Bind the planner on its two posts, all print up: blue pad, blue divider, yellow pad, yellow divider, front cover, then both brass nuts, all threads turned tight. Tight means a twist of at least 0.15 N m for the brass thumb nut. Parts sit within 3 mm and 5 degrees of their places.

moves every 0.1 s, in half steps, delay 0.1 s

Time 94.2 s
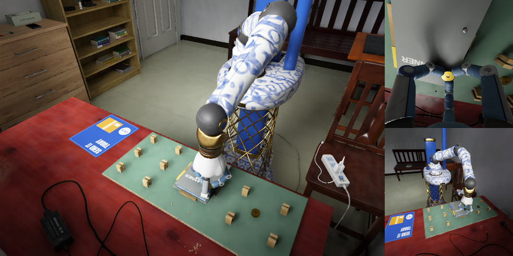C538 R508642368499600499562500422017t500483632i514507632m486509632e554539424

R498500499501616498500e523524492
R500500500500616500500
R500500500500616500500
R500498500498616499500
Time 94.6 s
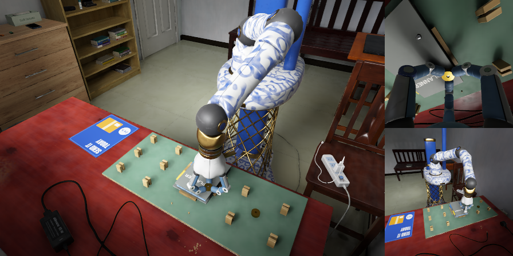C538 R508642367499600499481499402017t500483632i514507632m485509632e559544422

R498498499498616499500e517520494
R500500500500618500500
R500500500500618500500
R499498502500616500500e509516496
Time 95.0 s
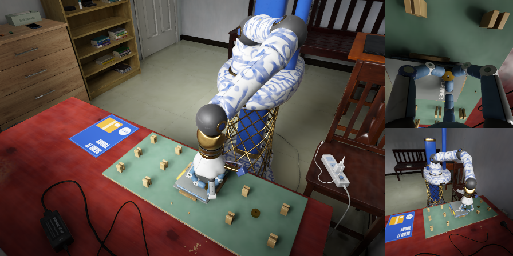C538 R508642367499600499413498450017t500483632i514507632m485509632e562548421

R499498502500616500500
R500500500500616500500e515522497
R500500500498614499500
R500500500498616499500
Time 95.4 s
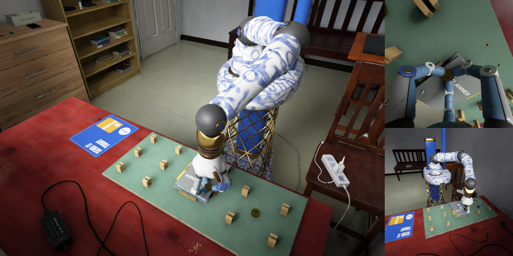C538 R508642367499600499406499533017t500483632i514507632m486509632e565551420

R500498500500616500500e512514500
R500498500500616500500
R502500501500616500500e508516498
R502500501500616500500
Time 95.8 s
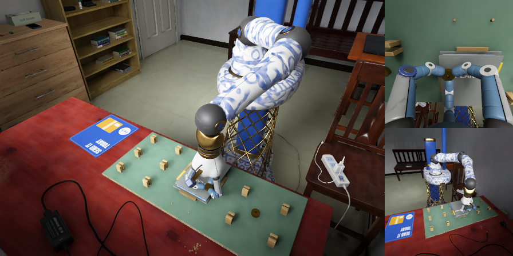C538 R508642368499600499463500593017t500483632i514507632m486509632e567555420

R502500501500618500500e508516498
R502500501498614499500e511522497
R500500500498602499500
R501500498500584500500i488497492e505518499
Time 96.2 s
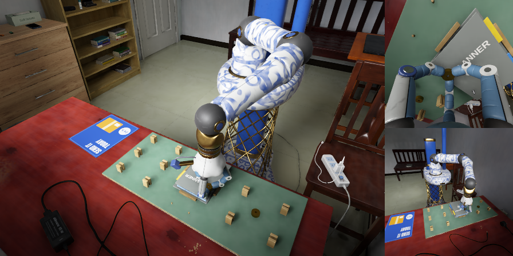C538 R508642368499600499545501589017t500483632i514507632m486509632e568558420

R501498498500550500500
hold
hold
hold
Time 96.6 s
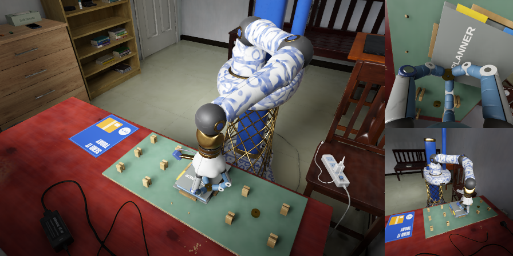C538 R508642368499600499570501571017t500483632i514507632m486510632e569560420

Rt500504498i494498497m506496497
R500496500500496500500t500500501i499500500m501500500
R500496500500486500500t500499500i501500500m499500500
R500498500500468500500t500498500i501501500m499501500
R500498500500436500500t500498499i502501499m498501499
R498498499500406500500t500497499i502502499m498501499e495490501
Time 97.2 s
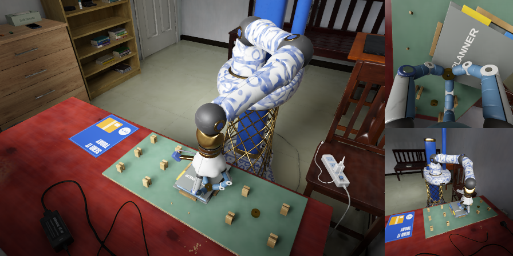C538 R508642368499600499562501579020t500481633i516507633m484510633e569560420

R498498499500392500500t500494500i506504500m495502500
R500500500500390500500t500496500i505504500e496494500
R500498500499390502500
R500500500499388502500
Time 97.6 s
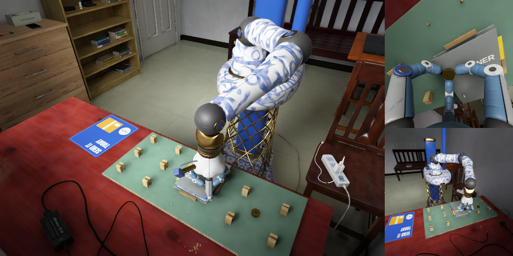C538 R508642368500600499492501600030t500476633i520511632m481512633e568557420

R500500500500388500500m499500500e493490500
R498498499500390500500
R500498500500390500500
R500498500500390500500e494484503
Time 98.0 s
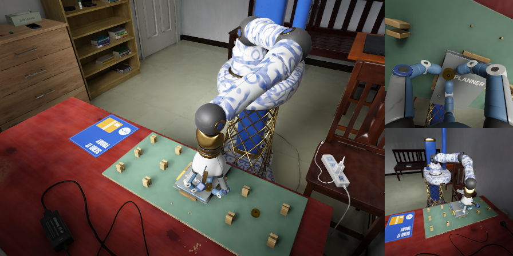C538 R508642368499600499421500562033t500475632i522512632m479513633e567555420

R500500500499390502500
R501500498499388502500
R503498499502388501500e492486502
R502498501502390501500
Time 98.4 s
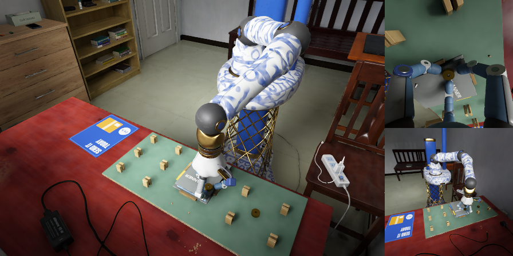C538 R508642367499600499401498485033t500475632i522512632m479512633e565551421

R502500501500390500500e492486502
R499500502500390500500
R500500500500388500500
R500498500500390500500e486484504
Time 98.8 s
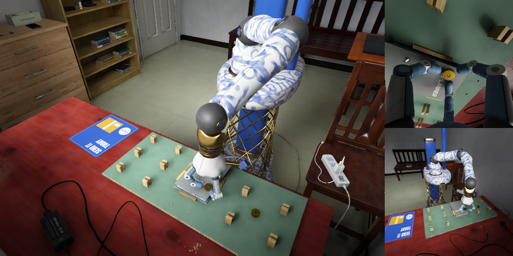C538 R508642367499600499444498417033t500475632i522512632m479512633e563548421

R501498503502390501500
R502498501502390501500
R500498500500390500500e483482506
R497498501500390500500
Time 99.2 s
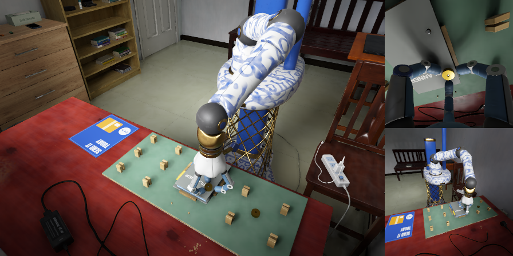C538 R509641368499600499522499402033t500475632i522512632m479512633e560544422

R499500502500388500500
R499500502500388500500e483484506
R499500502500390500500
R500498500500390500500
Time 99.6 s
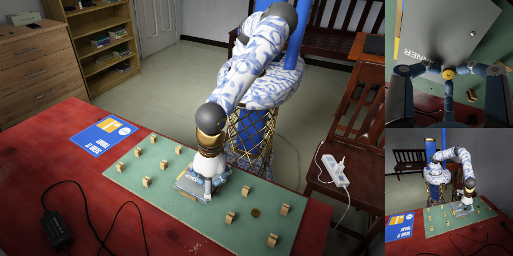C538 R508641368499600499586500450033t500475632i522512632m479512633e555540423

R500498500499388502500e479484509
R499498502499392502500
R500498500500404500500
R500498500500420500500
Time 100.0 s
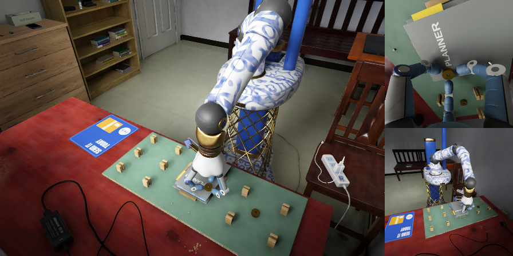C538 R508641368499600499596501527033t500475632i522512632m479512633e550537425

R500500500500454500500
R500500500500484500500
hold
hold
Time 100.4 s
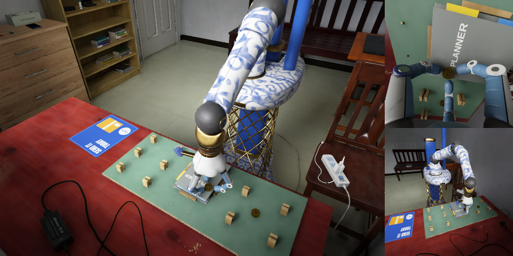C538 R508641368500600499579501561033t500475632i522512632m479512633e547535426

R499500502t500503500i498499501m503498500
R499502502t500505500i496498501m504497500e495496501
Ri496498500m504497500e492496502
R502502501502504501500t500504500i495498500m505497500
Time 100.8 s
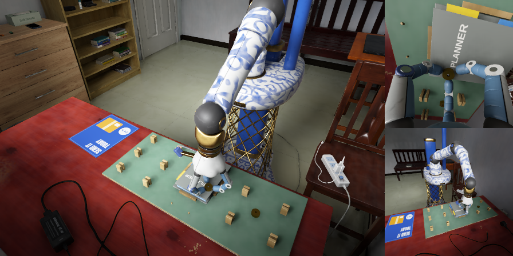C538 R508642368500600499579501561027t500479632i519511633m481511633e547535426

R500502500502528501500t500503500i495497500m505498500
R500500500500556500500t500503500m502499500
R500500500500584500500t500498500i495497500m500500499
R502500501500604500500t500501499i497498498m503497498
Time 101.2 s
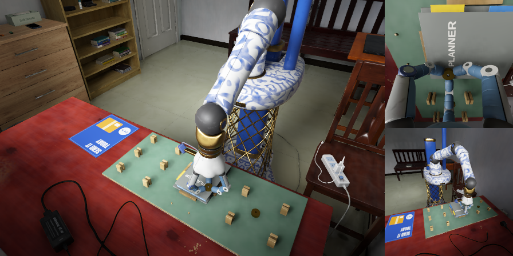C538 R508642368499600499593501536020t500482633i515509633m484510633e547536426

R500500500500612500500t500506496i492495493m510493493
R500500500500612500500t500511493i487493489m515490489
R500500500500612500500t500512493i486492489m516490488e527516493
R500498500499614502500
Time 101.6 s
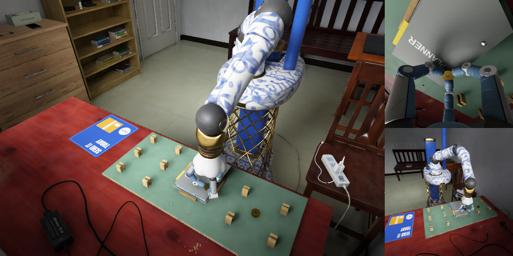C538 R508642368499600499590500457017t500482632i513507632m485509632e551538424

R500498500500612500500
R500498500498614499500e523518492
R500500500498614499500t500511493
R500500500500614500500
